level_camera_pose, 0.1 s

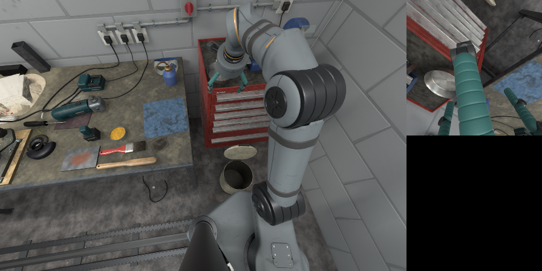R 93 472 495, 0 94 34, 2 34 -94, 128. Base. Camera 1549, 0 89 45, 100 0 0
R523618374500594534502534406128 B500500500

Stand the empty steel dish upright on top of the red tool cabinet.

done
